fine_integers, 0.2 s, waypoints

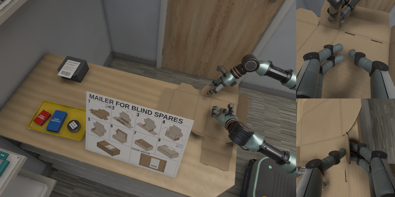R 760 -95 32, 49 45 -75, 10 -88 -46, 2, tips 0 -8 144, 12 12 146, -12 11 146. L 684 -15 24, 37 -72 -59, -90 -43 -3, 8, tips 0 14 145, 12 -13 146, -12 -9 145. Base. Camera 806 590 905, 22 -49 -84, -90 -43 1
76041,-9510,3215,-25565,366,-7074,213,0,-752,14361,1152,1196,14622,-1151,1147,14595,68384,-1469,2420,20729,-13273,10722,828,0,1411,14516,1152,-1320,14642,-1151,-932,14477,0,0,0

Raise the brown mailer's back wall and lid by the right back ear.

76252,-9520,2956,-25563,379,-7046,659,0,-1048,14359,1151,1378,14612,-1151,1348,14577,67828,-1456,-388,20904,-13189,10108,1551,0,1452,14550,1151,-1311,14646,-1151,-2482,15180,5,-4,-2
